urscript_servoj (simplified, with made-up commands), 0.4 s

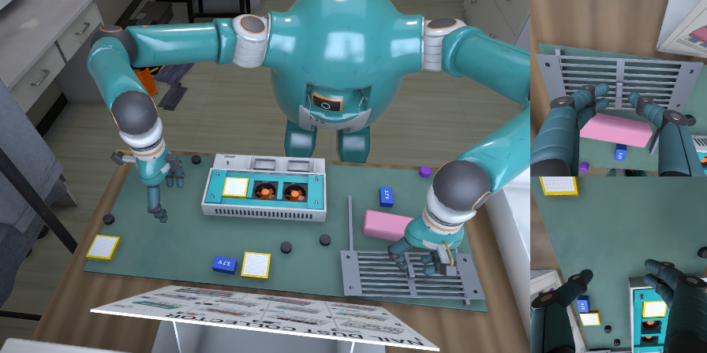R joints 113 91 -68 99 -77 97 36, 516 -354 894, -1 1 -100, -100 0 1, 72, tips 0 -45 146, 12 44 147, -12 44 147. L joints 130 56 -89 79 -74 87 -37, 603 147 865, 0 0 -100, 6 -100 0, 26, tips 0 22 145, 12 -21 147, -12 -21 147. Torso joints 322. Base. Camera 966 -76 1519, -64 -10 -76, -11 99 -3
right: servoj([1.9672, 1.5849, -1.1837, 1.7274, -1.3413, 1.6869, 0.6328])
right: rq_move(109)
right: set_thumb([0.000, -0.045, 0.146])
right: set_index([0.012, 0.044, 0.147])
right: set_middle([-0.012, 0.044, 0.147])
left: servoj([2.2703, 0.9847, -1.5580, 1.3781, -1.2947, 1.5193, -0.6426])
left: rq_move(202)
left: set_thumb([0.000, 0.022, 0.145])
left: set_index([0.012, -0.021, 0.147])
left: set_middle([-0.012, -0.021, 0.147])
set_torso([0.322])
set_base([0.000, 0.000, 0.0000])

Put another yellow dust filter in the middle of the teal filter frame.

right: servoj([1.9613, 1.5207, -1.2089, 1.3396, -1.4103, 1.7171, 0.3158])
right: rq_move(108)
right: set_thumb([0.000, -0.046, 0.146])
left: servoj([2.2711, 0.9849, -1.5577, 1.3776, -1.2944, 1.5202, -0.6428])
left: set_thumb([0.000, 0.022, 0.146])
left: set_middle([-0.012, -0.022, 0.147])
set_base([0.000, 0.000, 0.0001])
